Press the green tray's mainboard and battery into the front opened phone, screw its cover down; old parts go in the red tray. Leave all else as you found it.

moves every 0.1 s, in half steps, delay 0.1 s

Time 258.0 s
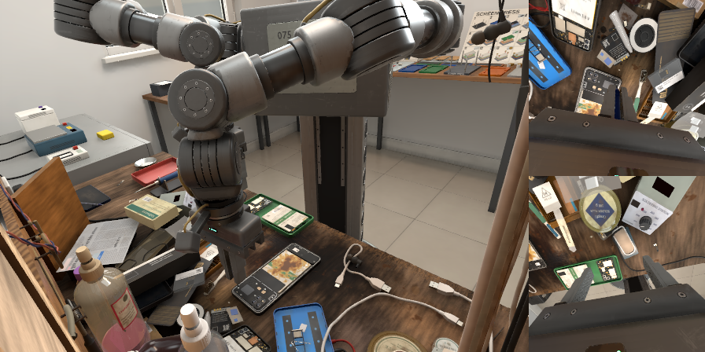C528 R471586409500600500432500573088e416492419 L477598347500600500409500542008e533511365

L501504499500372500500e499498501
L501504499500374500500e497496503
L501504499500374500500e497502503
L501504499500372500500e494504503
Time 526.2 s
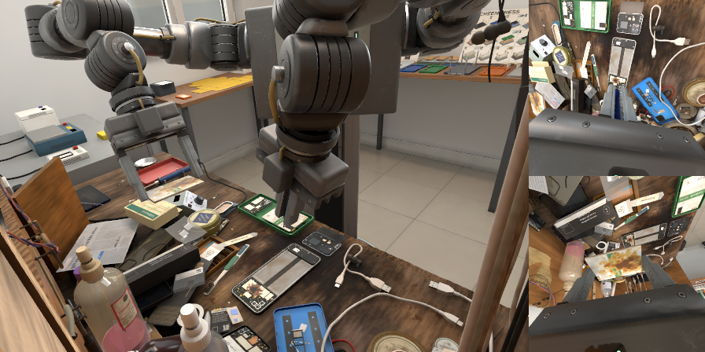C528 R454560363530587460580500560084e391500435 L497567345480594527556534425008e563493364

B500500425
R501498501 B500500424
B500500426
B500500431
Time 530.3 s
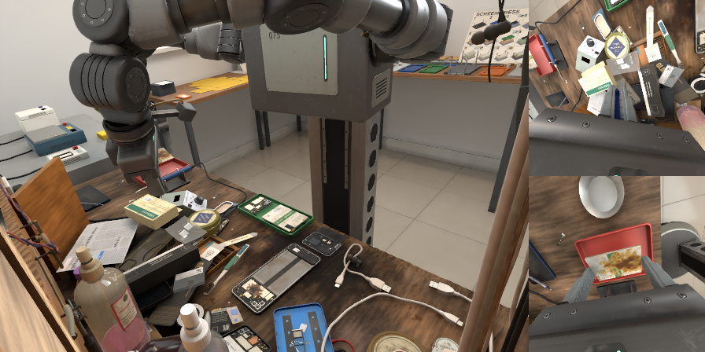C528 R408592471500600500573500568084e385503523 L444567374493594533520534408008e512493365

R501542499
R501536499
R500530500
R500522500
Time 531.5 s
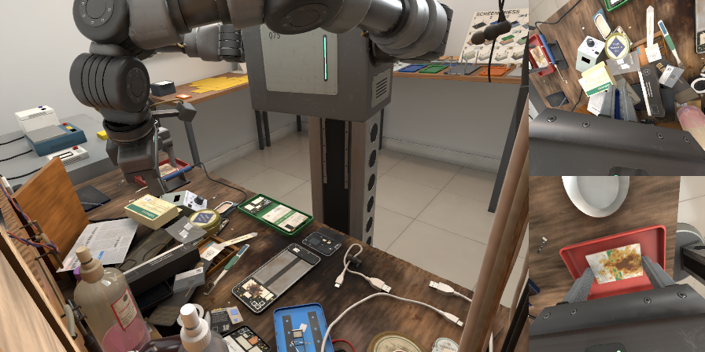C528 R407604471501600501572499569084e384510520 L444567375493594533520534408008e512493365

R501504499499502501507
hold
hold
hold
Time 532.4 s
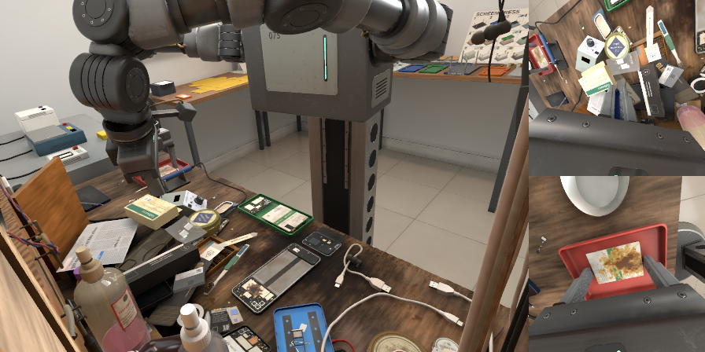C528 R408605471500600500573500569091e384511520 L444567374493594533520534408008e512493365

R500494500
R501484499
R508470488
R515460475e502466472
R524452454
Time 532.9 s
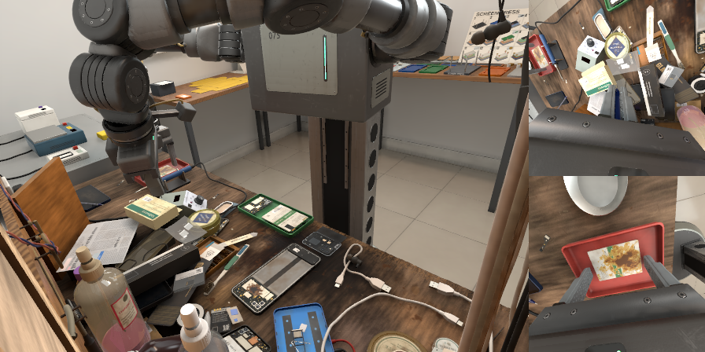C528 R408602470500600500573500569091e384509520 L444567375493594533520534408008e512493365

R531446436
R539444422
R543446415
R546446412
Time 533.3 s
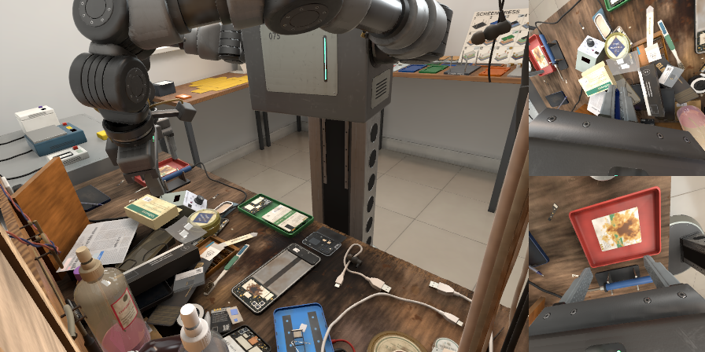C528 R414591458500600500573500569091e385499506 L444567374493594533520534408008e512493365

R547446410e529446404
R542452419e533448417
R535458432e530462435
R525470449
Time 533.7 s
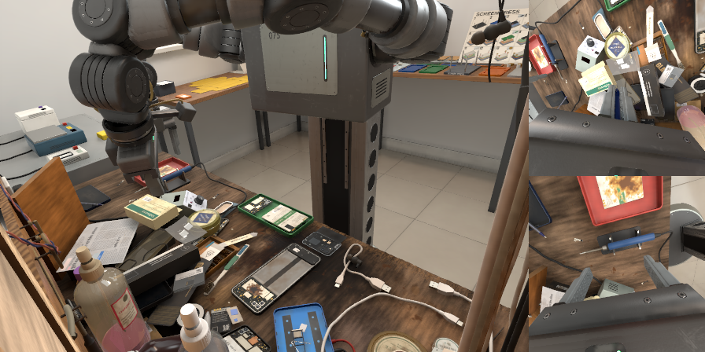C528 R423580440500600500573500569091e390489486 L444567374493594533520534408008e512493365

R516480468
R508492486
hold
hold
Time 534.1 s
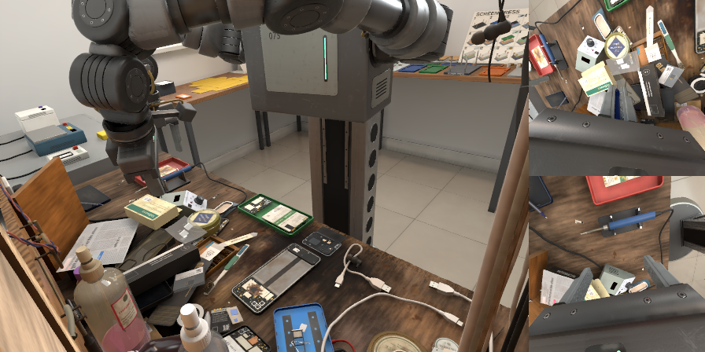C528 R427576433500600500573500569091e394485479 L444567374493594533520534408008e512493365

R500500500
B500500501
B500500510
B500500527
R501500499500498500500 L503500497 B500500546
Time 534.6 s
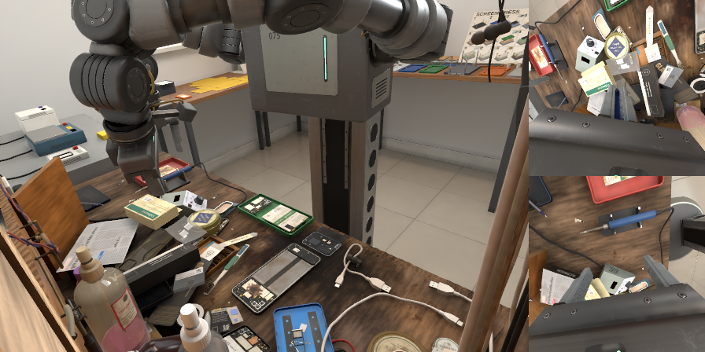C528 R427576432500600500572500569091e394486478 L445567374493594533520534408008e512493365

R504498496 L505500494 B500500559
R504498496 B500500563
B500500560
R499500501 B500500550
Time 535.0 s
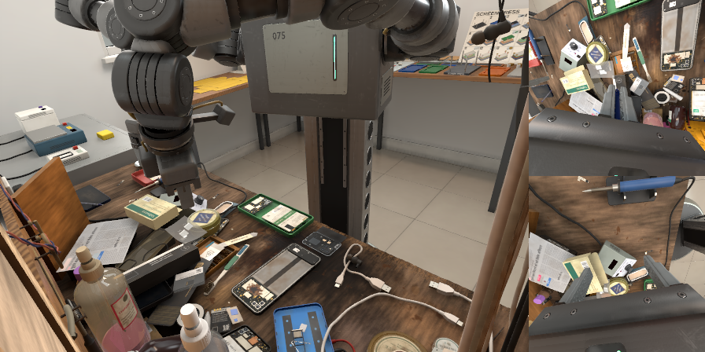C528 R438576412500600500558500581091e397486450 L466567358487594532536534413008e536493362

B500500535
B500500516
R497500503 L497500503
hold
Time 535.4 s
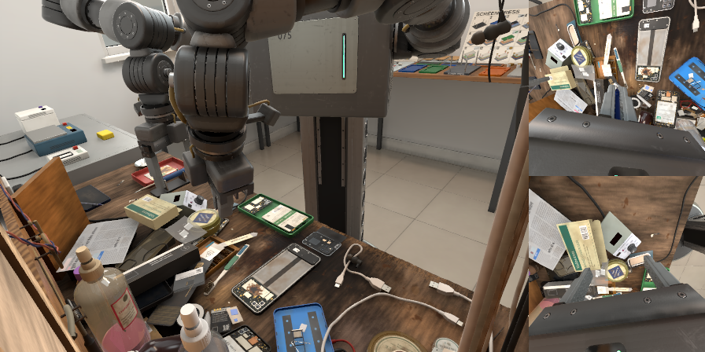C528 R444576404500600500551500586091e400486440 L477567353484594530543534417008e544493362

hold
hold
hold
hold
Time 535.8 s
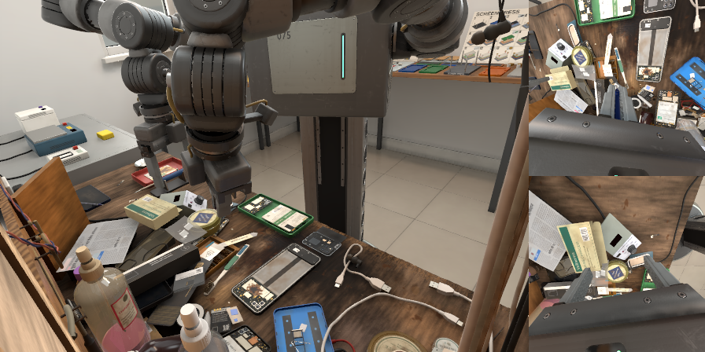C528 R444576404500600500551500586091e399486441 L476567353485594530543534416008e543493362

hold
hold
R512504492497502500500 L501506499496508502500
R526508483494504500492 L503512494492518503500
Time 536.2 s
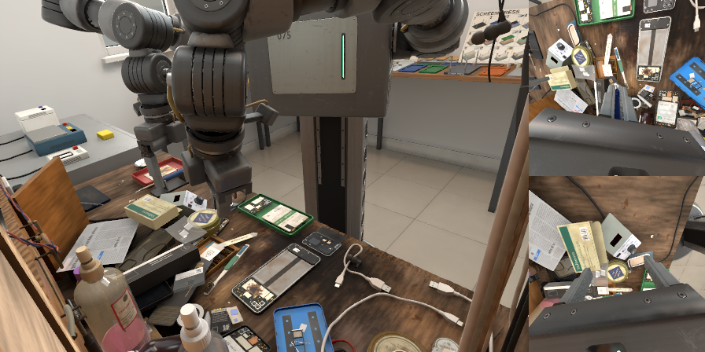C528 R444576404500600500551500586091e399486441 L476567353485594530543534416008e543493362

R548516471489506500500 L505522488487530505500
R566522461484508499492 L508530483483542506500
R586528448479510499492 L508540480479556508500
R597532439476512500492e573516418 L509546476478566507500
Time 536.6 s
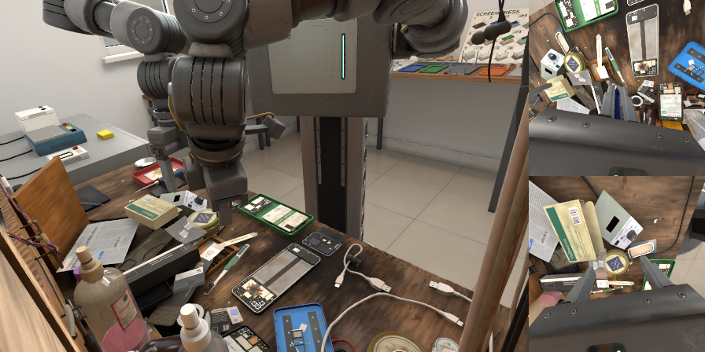C528 R453579399500600493555506583080e404488433 L477572351487596525524528407008e543494362

R601534438476512500492 L509548476476570505500
R604534438476512497492 L507548474476572502500
R605532436476512497492 L507548474477572501500
R604534438474512495492 L509548476479570499500
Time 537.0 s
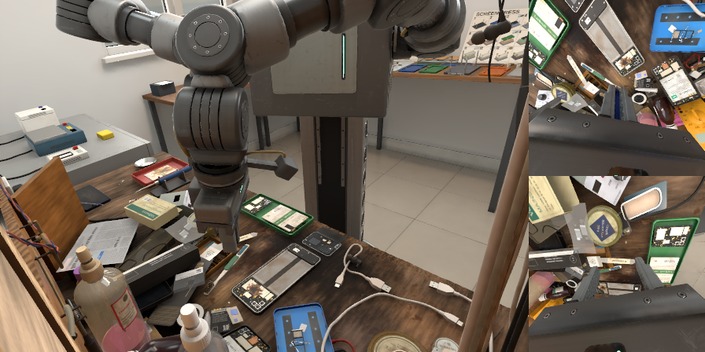C528 R473586386499597477562519576064e420492416 L479581346493599514476512404008e539494364

R602532436474512495492e606532438 L509542478482564499500e489520503
R601532438474512495492e608532448 L506536481484554496500e487528502
R591528443476510497492 L505526486490540496500e489528500
R577524452480508498492 L502516491493526496500e494518500
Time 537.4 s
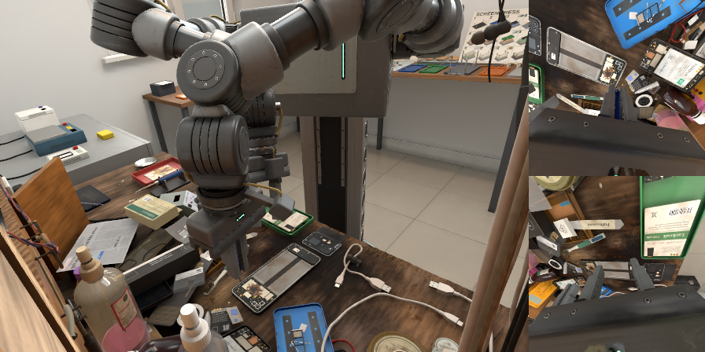C528 R494593373499592460569529567048e442499403 L480590341498600503436501423008e536498365

R554516465486506498492 L500506497496514499500e499510499
R534510477491504498492 L500502500
R515504489494502497492
R504500496497500500492
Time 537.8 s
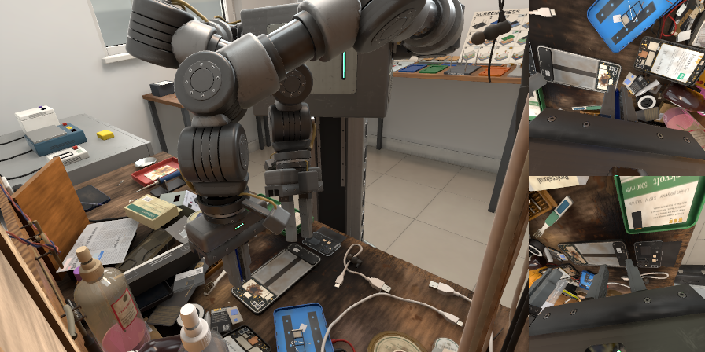C528 R507597366499587451572535560032e456504398 L481593340500600500426500432008e535501365

R500500500499500501492
R500500500500500500492
R500500500500500500492
R500500500500500500493
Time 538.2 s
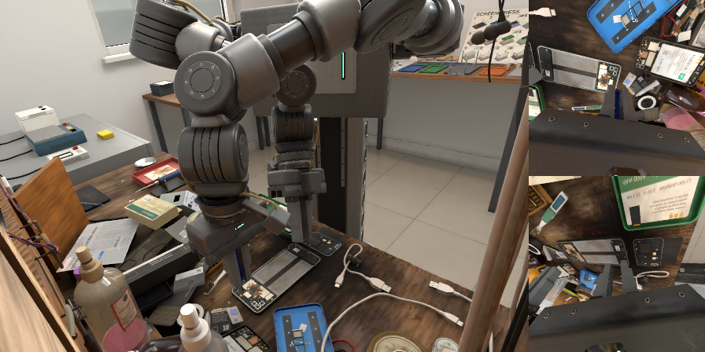C528 R507597365499587450572535559016e457505398 L481593340500600500427500432008e535501365

R500500500500500500495
R500500500500500500497
R499500501500500500497
hold
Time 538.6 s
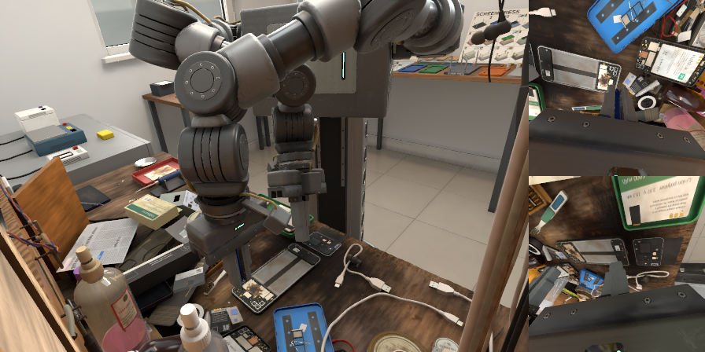C528 R507597365499587450572535559000e457505398 L481593340500600500427500432008e535501365

hold
hold
hold
R500504500 L499506501
R500510500500502500500 L499514501
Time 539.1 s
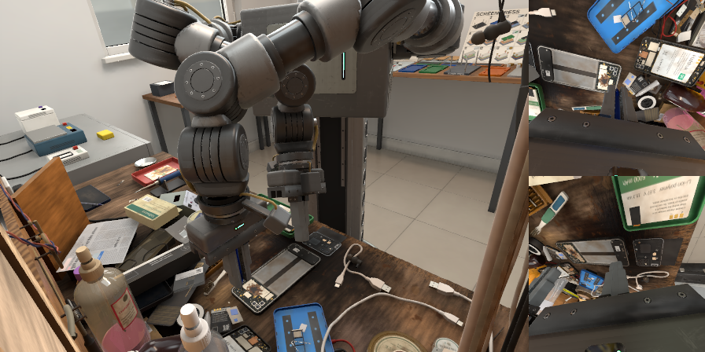C528 R507597365499587450572535559000e456505398 L481593340500600500427500432008e535501365

R499518499 L497522503e493524499
R499524499500502500500 L496524502500502500500e494530497
R500526500500502500500 L497522500e497524497
R500526500 L499518501e499514499
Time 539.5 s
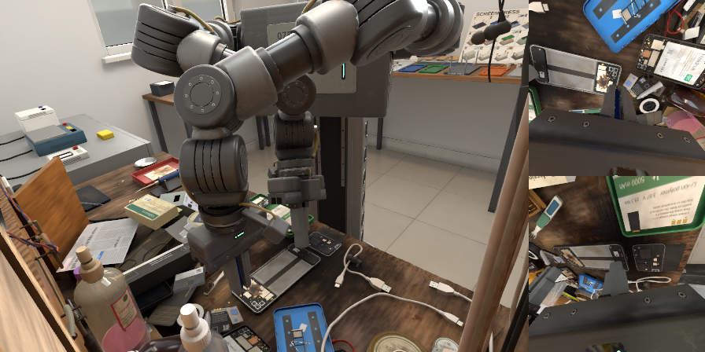C528 R507601365498587450573535558000e457508398 L480597340500600500426500433008e534505365

R500522500 L500512500
R500518500
R500520500 L500504500
hold
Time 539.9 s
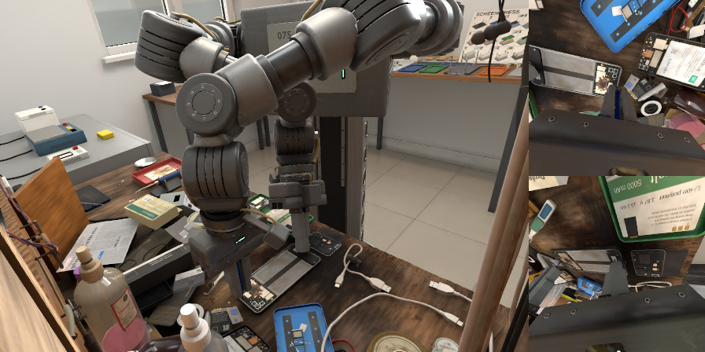C528 R507603365498586449573536558000e457510397 L480599341500600499426499433008e534507365

R500520500
hold
L501502499
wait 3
L503502500
R499520499 L504502501
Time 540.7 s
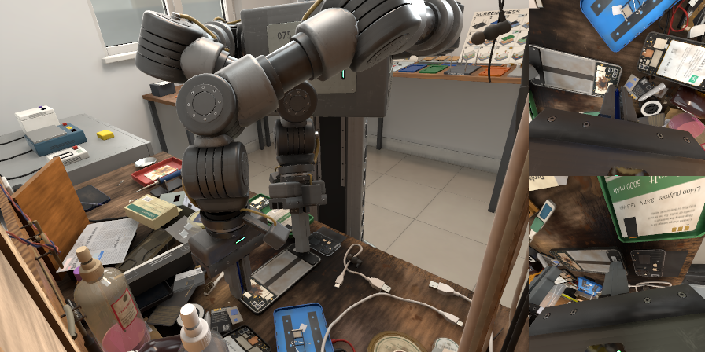C528 R507603365497586449573536557000e458510397 L480599341499600499426499433008e534507365

R497520497 L506502503
L509502505
R496520496 L510502507
L504500501
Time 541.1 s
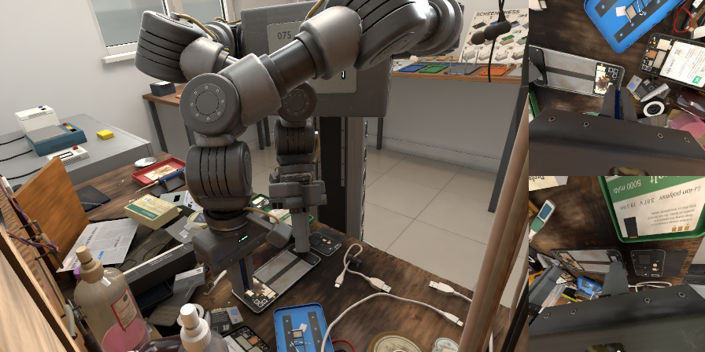C528 R507603365498586449573536558000e457510397 L481599342500600500426500433008e535507364

L501500499
L500500497
L500500497
L500500497
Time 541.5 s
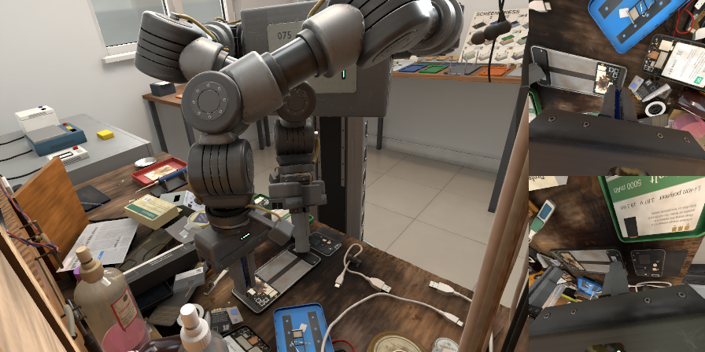C528 R507603365498586449573536558000e457511397 L482599342500600500426500433008e536506364

L498498496
hold
hold
hold
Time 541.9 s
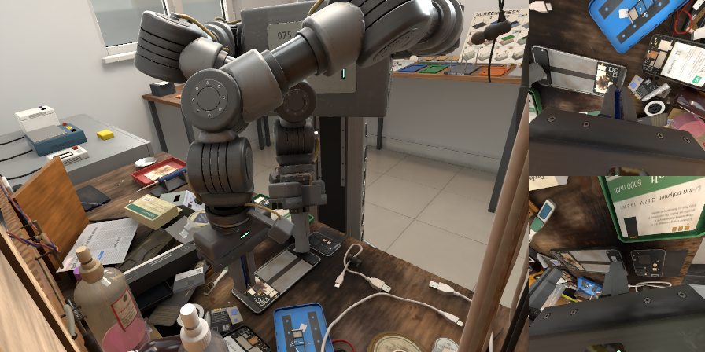C528 R507603365498586449573536558000e457511397 L482598342500600500426500433008e536506364

L500502497
hold
L498502496
hold
R496518499 L496504496
R497514500 L497506494
R497512500 L498506496
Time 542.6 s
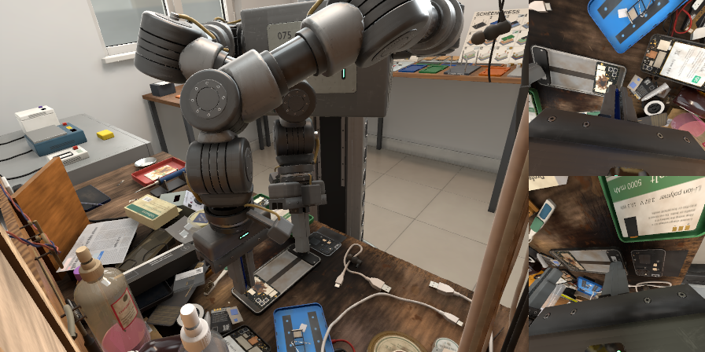C528 R507603365498586449573536558000e457511397 L481598342500600500426500433008e536506364

R499510501 L499506499
hold
hold
hold
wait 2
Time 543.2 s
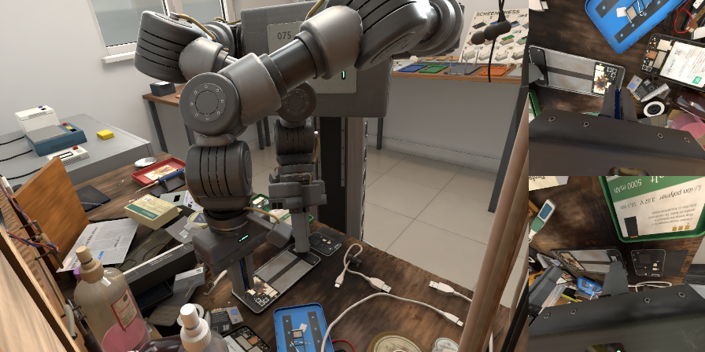C528 R507603365498586449573536558000e457510397 L481599342500600500426500433008e535507364

L500502497
hold
L499502499
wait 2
L500502500
L501502501
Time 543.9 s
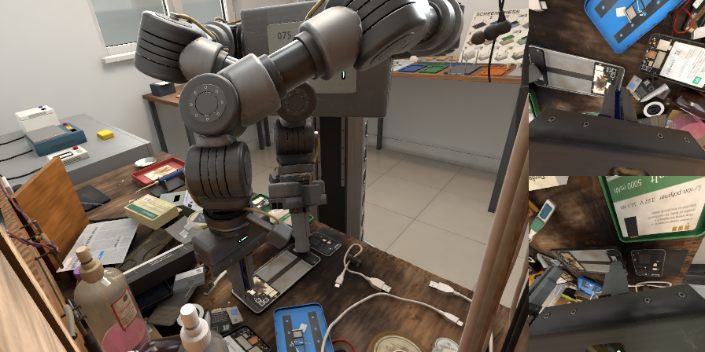C528 R507603365498586449573536558000e457510397 L481599341500600500426500433008e535507364

L504500504
L507500504
L507500504
L506502505
